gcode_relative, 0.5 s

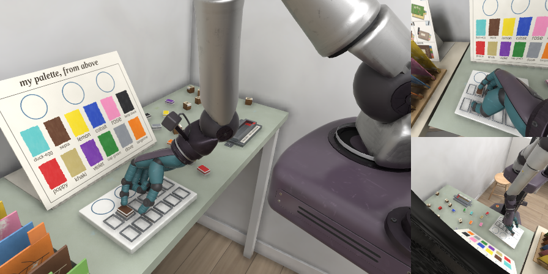R 372 260 55, -21 61 -77, 98 17 -13, 22, tips 15 22 124, 14 75 126, 7 43 74, -10 40 66, -22 39 60. Base. Camera -51 503 496, 60 -62 -50, -69 -72 6

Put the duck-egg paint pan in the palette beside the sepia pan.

G91 G1 X3.4 Y-9.1 Z22.2 A-0.3 B-0.1 C0.3 S25.4
M100 (thumb) -0.1 -4.0 0.0
M100 (index) 0.9 2.5 0.2
